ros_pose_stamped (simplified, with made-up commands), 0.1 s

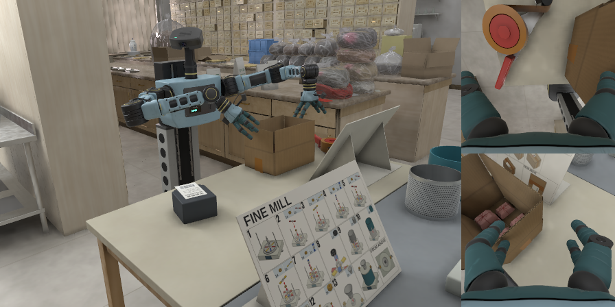R 561 -78 1004, 57 51 -64, 66 -75 0, 100, tips 19 -58 131, 19 58 131, -19 58 131, -19 -58 131. L 536 338 972, 5 0 -100, -4 -100 0, 112, tips 19 92 115, 19 -94 113, -19 -94 113, -19 94 113. Base. Camera 1567 -1101 1396, -71 63 -33, 67 74 -3
right_pose: {position: {x: 0.5615, y: -0.0775, z: 1.0037}, orientation: {x: -0.848, y: -0.321, z: -0.395, w: 0.149}}
right_gripper: {position: 0.0999}
right_thumb: {thumb_x: 0.0185, thumb_y: -0.0582, thumb_z: 0.1308}
right_index: {index_x: 0.0186, index_y: 0.0580, index_z: 0.1308}
right_middle: {middle_x: -0.0186, middle_y: 0.0577, middle_z: 0.1313}
right_ring: {ring_x: -0.0186, ring_y: -0.0577, ring_z: 0.1312}
left_pose: {position: {x: 0.5357, y: 0.3381, z: 0.9721}, orientation: {x: -0.999, y: 0.022, z: -0.026, w: 0.001}}
left_gripper: {position: 0.1117}
left_thumb: {thumb_x: 0.0191, thumb_y: 0.0921, thumb_z: 0.1146}
left_index: {index_x: 0.0186, index_y: -0.0942, index_z: 0.1132}
left_middle: {middle_x: -0.0186, middle_y: -0.0943, middle_z: 0.1128}
left_ring: {ring_x: -0.0186, ring_y: 0.0942, ring_z: 0.1130}
base: {forward: 0.0000, left: 0.0000, turn_left: 0.000}

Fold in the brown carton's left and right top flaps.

right_pose: {position: {x: 0.5618, y: -0.0441, z: 0.9877}, orientation: {x: -0.848, y: -0.321, z: -0.395, w: 0.149}}
right_gripper: {position: 0.1003}
right_thumb: {thumb_x: 0.0185, thumb_y: -0.0584, thumb_z: 0.1307}
right_index: {index_x: 0.0186, index_y: 0.0586, index_z: 0.1313}
right_middle: {middle_x: -0.0186, middle_y: 0.0581, middle_z: 0.1312}
right_ring: {ring_x: -0.0186, ring_y: -0.0576, ring_z: 0.1309}
left_pose: {position: {x: 0.5343, y: 0.3047, z: 0.9568}, orientation: {x: -0.999, y: 0.022, z: -0.024, w: -0.001}}
left_gripper: {position: 0.1116}
left_thumb: {thumb_x: 0.0191, thumb_y: 0.0940, thumb_z: 0.1134}
left_index: {index_x: 0.0186, index_y: -0.0945, index_z: 0.1129}
left_middle: {middle_x: -0.0186, middle_y: -0.0940, middle_z: 0.1127}
left_ring: {ring_x: -0.0186, ring_y: 0.0940, ring_z: 0.1127}
base: {forward: 0.0002, left: 0.0002, turn_left: 0.000}
